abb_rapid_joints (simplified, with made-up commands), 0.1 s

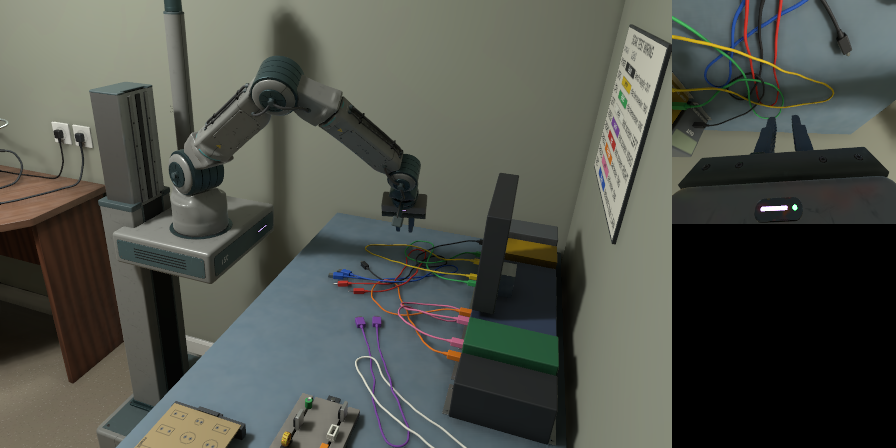R joints 21 45 40 99 5 42 -94, 575 184 110, -5 51 -86, -99 -16 -4, 22. Torso joints 522. Base. Camera 838 -1073 710, -31 85 -43, 93 36 3
MoveAbsJ [20.8,44.7,40.5,98.8,5.3,41.8,-93.9], v10, fine, tool0;
g_MoveTo 21.7;
Set_torso [521.9];
Set_base [0.0,0.0,0.0];

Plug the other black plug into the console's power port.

MoveAbsJ [24.7,46.2,43.4,98.6,0.8,51.0,-107.2], v300, fine, tool0;
Set_base [-0.1,0.0,0.0];
